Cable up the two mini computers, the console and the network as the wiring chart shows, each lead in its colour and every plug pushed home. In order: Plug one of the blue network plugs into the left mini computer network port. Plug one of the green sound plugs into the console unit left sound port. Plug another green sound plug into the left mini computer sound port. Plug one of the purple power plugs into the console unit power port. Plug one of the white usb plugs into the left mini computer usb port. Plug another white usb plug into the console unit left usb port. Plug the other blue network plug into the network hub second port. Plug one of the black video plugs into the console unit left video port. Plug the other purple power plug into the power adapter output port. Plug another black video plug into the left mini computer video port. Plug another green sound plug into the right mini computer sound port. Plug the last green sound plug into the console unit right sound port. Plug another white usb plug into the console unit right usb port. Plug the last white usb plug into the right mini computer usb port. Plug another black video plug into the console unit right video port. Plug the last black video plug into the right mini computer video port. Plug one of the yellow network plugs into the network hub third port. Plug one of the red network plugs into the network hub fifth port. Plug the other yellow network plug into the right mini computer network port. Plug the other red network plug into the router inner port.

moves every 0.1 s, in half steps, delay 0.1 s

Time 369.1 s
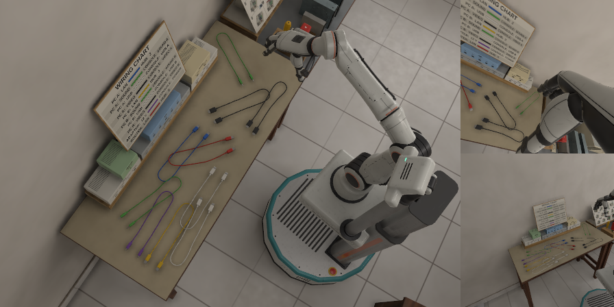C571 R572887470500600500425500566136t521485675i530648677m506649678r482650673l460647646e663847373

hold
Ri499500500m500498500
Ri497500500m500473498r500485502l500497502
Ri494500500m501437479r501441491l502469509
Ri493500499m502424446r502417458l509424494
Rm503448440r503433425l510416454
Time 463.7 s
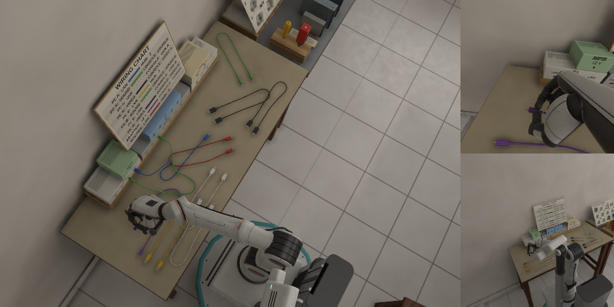C571 R436979337471588463429506570000t524553654i527579656m509564589r486561580l469559572e566879300

R544482582503538497500
R544492582503538497500
R541496582500538497500
R541500579500538497500
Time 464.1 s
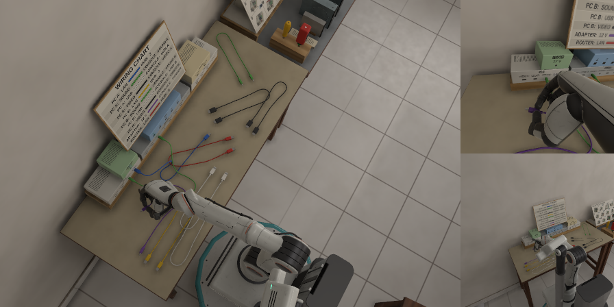C571 R445975355462588472452507587000t524553654i527579656m509564589r486561580l469559572e571880296

R544500582501538496500
R544500582503538497500
R539500581501538499500
R541500582501540499500
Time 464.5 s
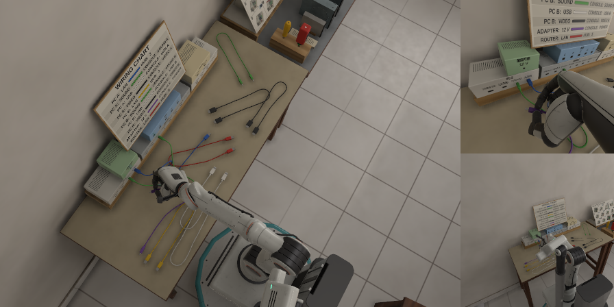C571 R453975372457588482477508597000t524553654i527579656m509564589r486561580l469559572e570880295

R542500581501540496500
R541500579500538497500
R539502581501540499500
R542504581501540499500
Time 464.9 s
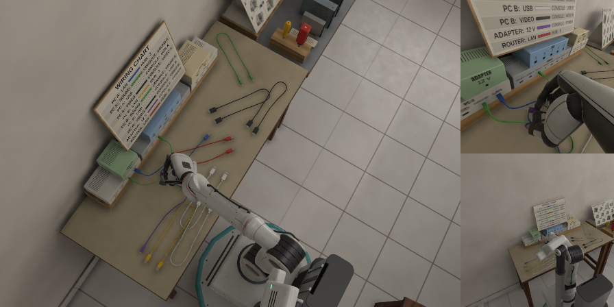C571 R461975390453588494505510599000t524553654i527579656m509564589r486561580l469559572e566879297

R542504581501540499500
R542504581501540499500
R539506581501540499500
R535508582501538499500
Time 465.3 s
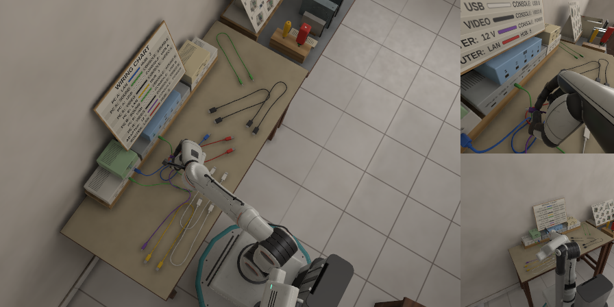C571 R470976408454588507534510594000t524553654i527579656m509564589r486561580l469559572e560878303

R530512585501538499500
R511516573501532499500
R485520557501520499500
R477516533
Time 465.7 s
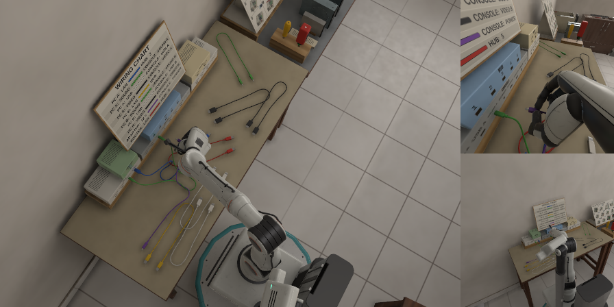C571 R475978426457588518556511582000t524553654i527579656m509564589r486561580l469559572e551879313

R488508513
R499500501503502500500
Rt503512495i501488493
Rt502507498i500492496l500501500
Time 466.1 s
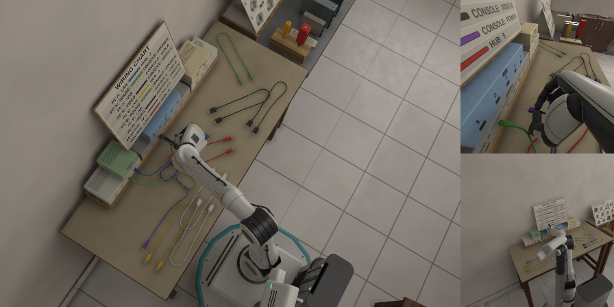C571 R472981430458589520559510580000t524553654i527579656m509564589r486561580l469559572e546881318

R494498503t502505499i500494497
R486496509499502499500
R478496515499504499500
R472498518t501507497
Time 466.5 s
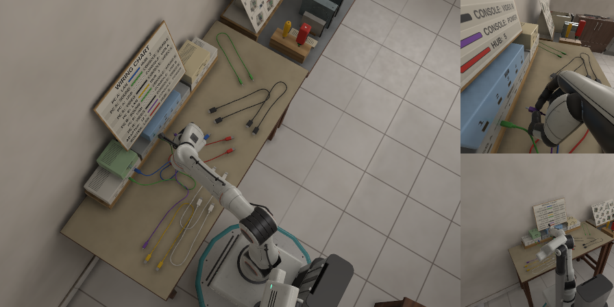C571 R471980431459589520560510579000t525552655i526579656m509564589r486561579l469560572e545881319

R471498516501502499500t502508496i502492495
R476498513t502510496i502491495
R483498509500500500500t502511495i502489494
R492498506t501513494i502488493
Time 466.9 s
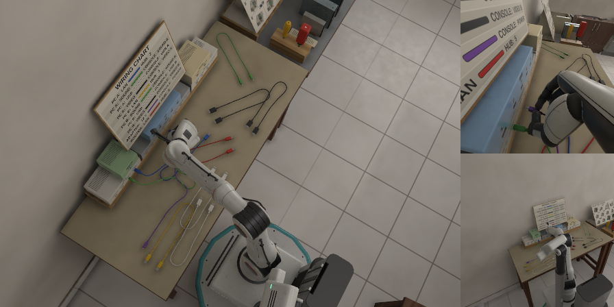C571 R465980435460589521562509578000t526552654i526579656m509564589r486561579l469560572e540883324

R494496503t501511495i502489494
Rt501507497i502493496
Rt501505498i501494497
hold
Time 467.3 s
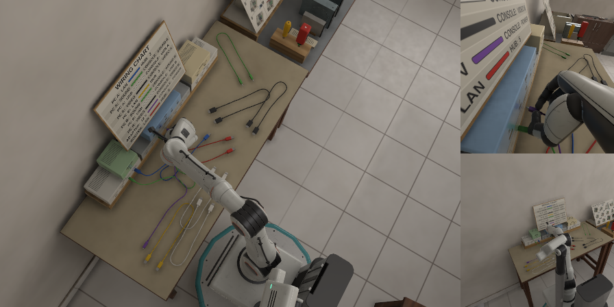C571 R463980436460589521562510578000t526552654i526579656m509564589r486561579l469560572e539883325

hold
hold
hold
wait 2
R501500499500492500500
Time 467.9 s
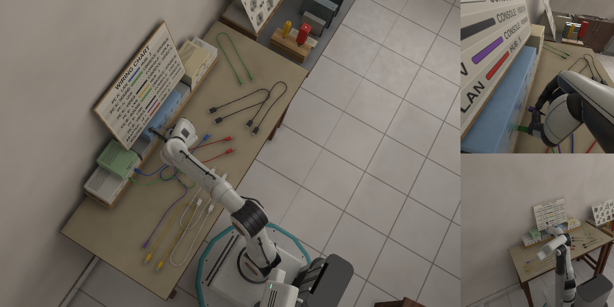C571 R463980436460589521562510578000t526552655i526579656m509564589r486561579l469560572e539883325

R500500497501486501500
R501500499501490501500t500507497
hold
R497498500t500506498
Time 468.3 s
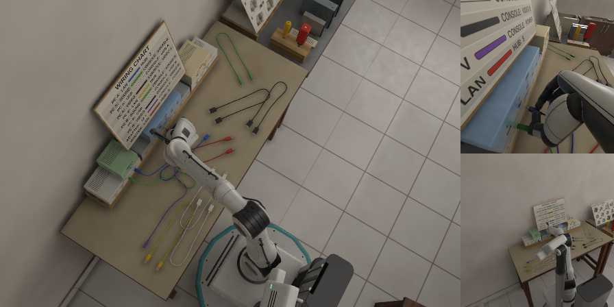C571 R463981436458589518556509582000t525552654i526579656m509564589r486561579l469560572e540883324

R494498503
R494498503
R496498502
R496498502t501507497
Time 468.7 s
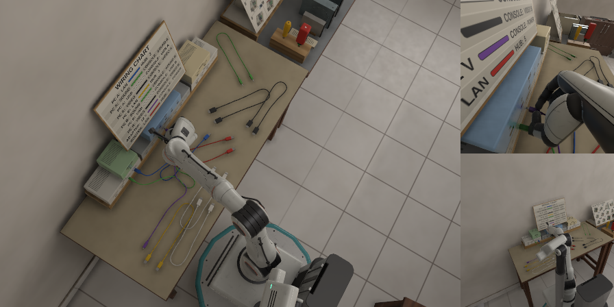C571 R462980436458589518556509582000t525552655i526579656m509564589r486561579l469560572e539883325

Rt502508497i502492496
Rt502510496i502491495
Rt502511496i502489494
Rt502512495i502488493
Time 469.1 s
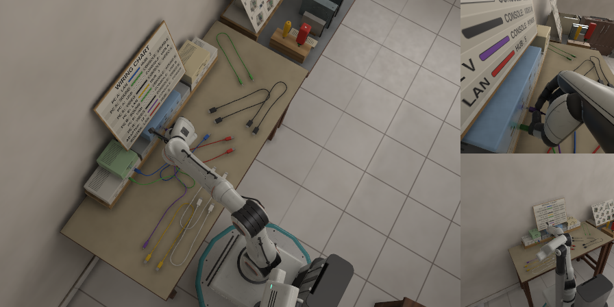C571 R461980436458589518556509582000t525552654i526579656m509564589r486561579l469560572e539883325

Rt502514494i502486492
R499500501499500501500t503517492i503484490m500500501l501499501
R495500506494498503500t504525487i505477485
R490500507492496506500t505526486i506476484
